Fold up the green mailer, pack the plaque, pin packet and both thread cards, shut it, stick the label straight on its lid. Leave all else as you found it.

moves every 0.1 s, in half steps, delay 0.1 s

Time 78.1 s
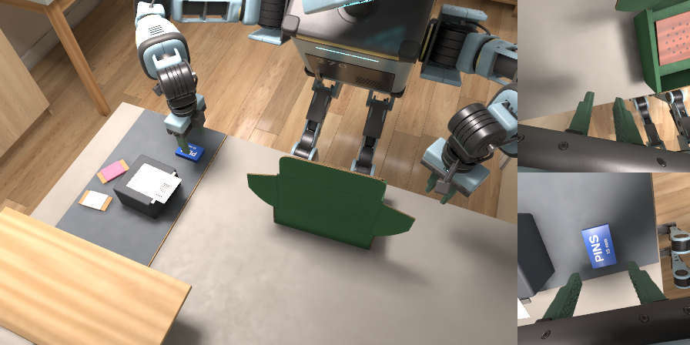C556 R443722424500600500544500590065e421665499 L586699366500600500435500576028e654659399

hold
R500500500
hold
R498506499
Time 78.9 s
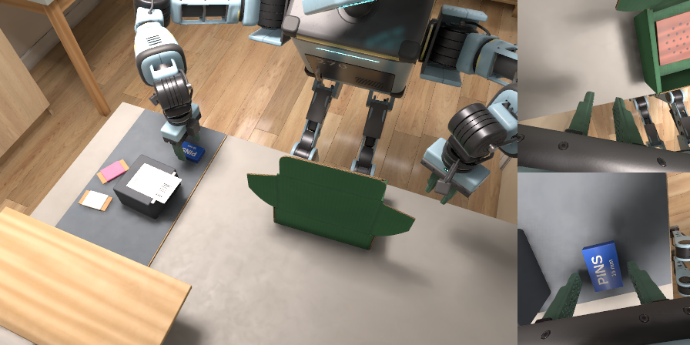C556 R441731425500600500542500591065e420669499 L586699366500600500435500576028e654659399

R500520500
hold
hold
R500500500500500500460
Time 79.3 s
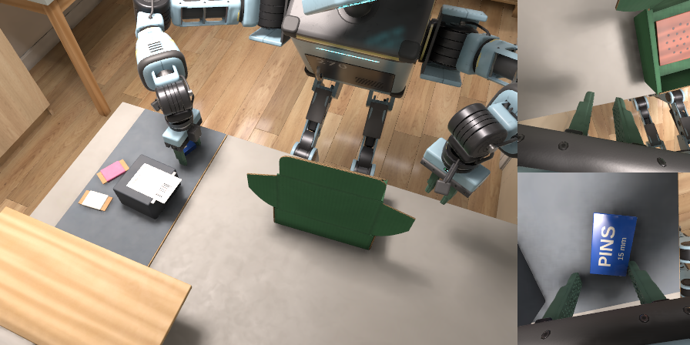C556 R441734425500600500542500591065e420670499 L586699366500600500435500576028e654659399

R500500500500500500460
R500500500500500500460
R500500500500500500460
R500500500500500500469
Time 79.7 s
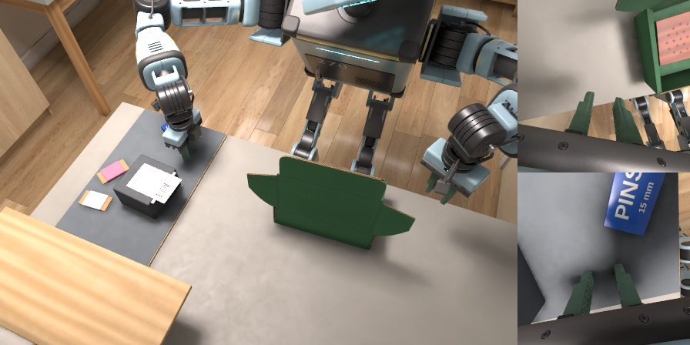C556 R441734425500600500542500591016e420670499 L586699366500600500435500576028e654659399

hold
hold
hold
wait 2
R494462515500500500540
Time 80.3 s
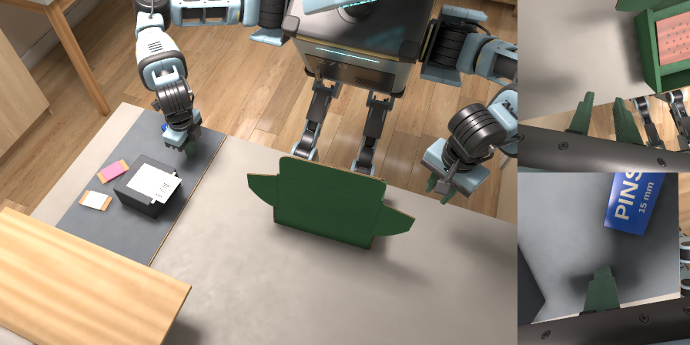C556 R441734425500600500542500591000e420670499 L586699366500600500435500576028e654659399

R482430534500500500540e496478542
R468444562500498500540
R459482585500496500540
R455500589500498500530e489546593
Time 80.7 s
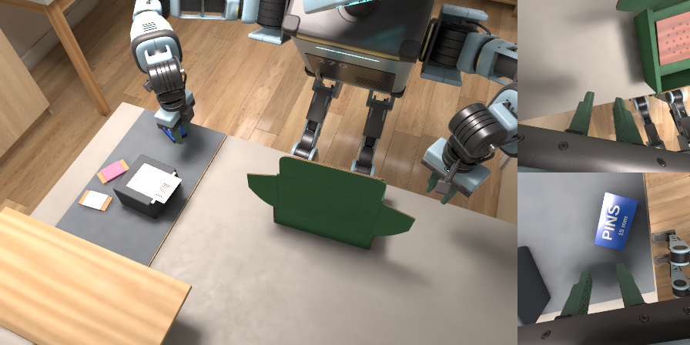C556 R435724437500600500541500591049e418669513 L586699366500600501435500576028e654658399

R462500577500498500500e496540581
R478500545
R494500515
hold
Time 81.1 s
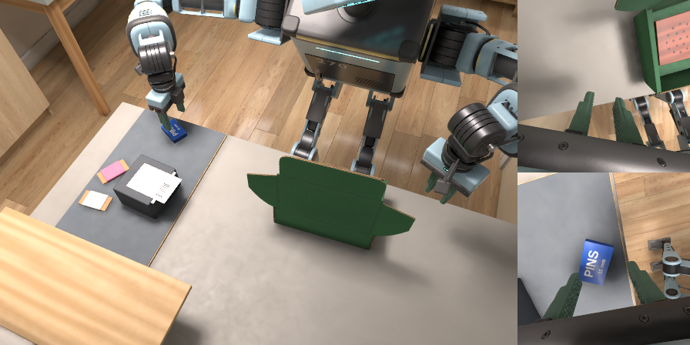C556 R429724448500600499540501592065e417675524 L586699366500600500435500576028e654659399

hold
R496504495502514501500
R494508490500528500500
R494510487500532500500
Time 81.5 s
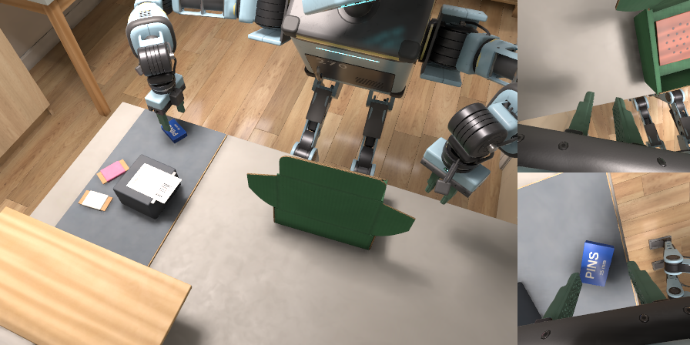C556 R429725447500600500549500587065e417675523 L586699366500600500435500576028e654659399

R494512490500532500500
R495514493500532500500
R497514494500532500500
R497516494500530500500
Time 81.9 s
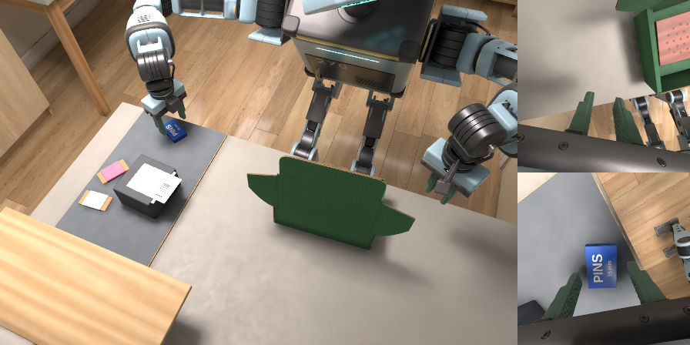C556 R428728445500600500569500573065e417675522 L586699366500600500435500576028e654659399

R498520496500528500500
R498528499500518500500
R500532500
R500522500
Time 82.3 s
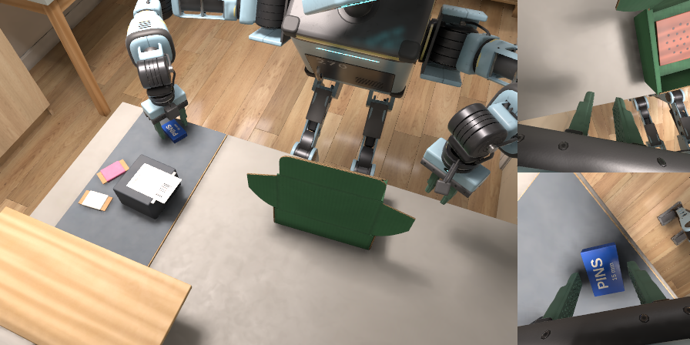C556 R427733444500600500578500563065e417677521 L586699366500600500435500576028e654659399

R500508500
hold
R502500501500500500460
R500500500500500500460
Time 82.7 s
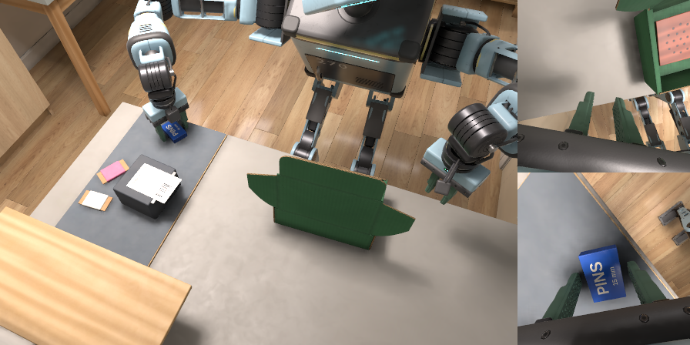C556 R427734444500600500578500563063e417677521 L586699366500600500435500576028e654659399

R500500500500500500460
R500500500500500500460
R500500500500500500490
R500500500500500500490
R500500500500500500490
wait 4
R524472484
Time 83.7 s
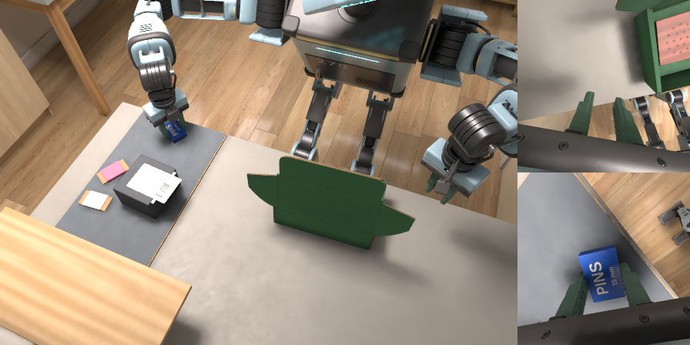C556 R427734444500600500578500563044e417677521 L586699366500600500435500576028e654659399

R550448467e503466460
R570448453500496500500
R577462448500494500500
R582470444500488500500
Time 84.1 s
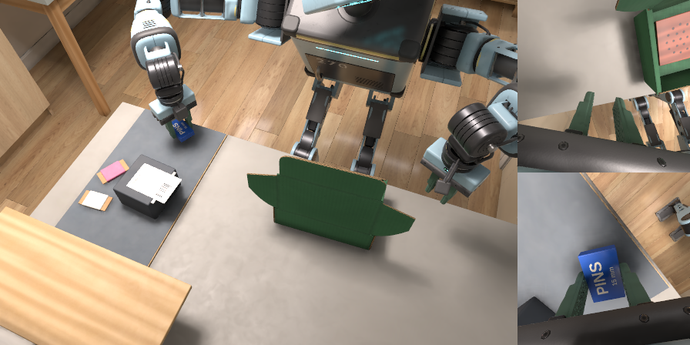C556 R439725437500600500577500564044e418670509 L586699366500600500435500576028e654658399

R583470442500482500500
R582470444500480500500e524466419
R584470445500480500500e530464420
R583470442498480499500e534470422
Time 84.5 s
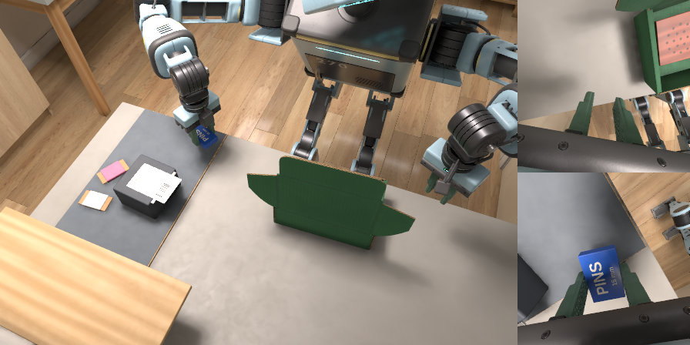C556 R457719425499600500568500573044e423663491 L586699366500600500435500576028e654659399

R583470442499480497500e539474421
R582470444499480497500e546474422
R585472443500480500500e552474424
R585476443500480500500
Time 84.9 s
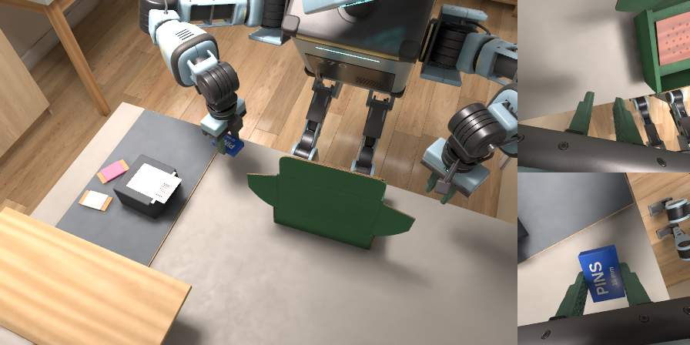C556 R475712413500600500556500583044e433657474 L586699366500600500435500576028e654659399

R585478443498480499500
R585484443498480499500
R586490441500480500500
R586494441500482500500
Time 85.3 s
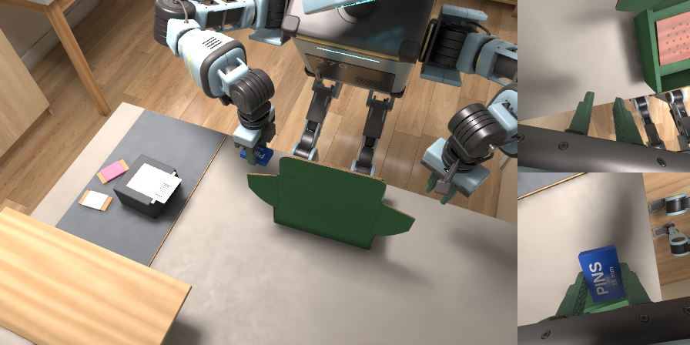C556 R494708400500600500543500590044e448655458 L586699366500600500435500576028e654659399

R586500441498484499500e579496440
R582514444498490499500
R574532449
R552564463
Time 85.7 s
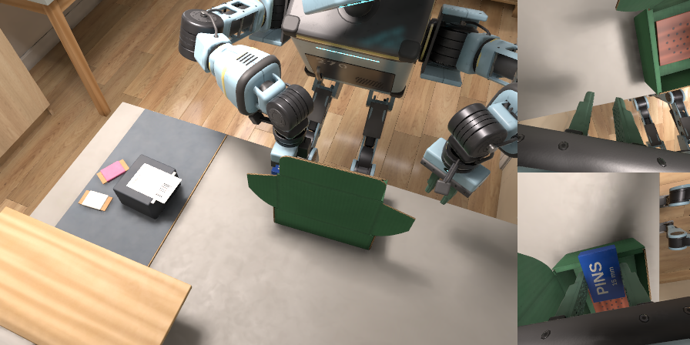C556 R512710388500600501534499594044e465657446 L586699366500600500435500576028e654659399

R528588479
R510592492
R501584498
R498566499
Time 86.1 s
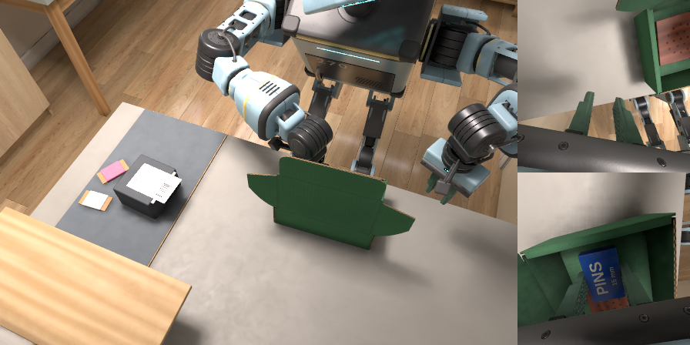C556 R518727384500600500534500594044e467667442 L586699366500600500435500576028e654659399

R500548500500500500510
R499524502
R499508502
hold
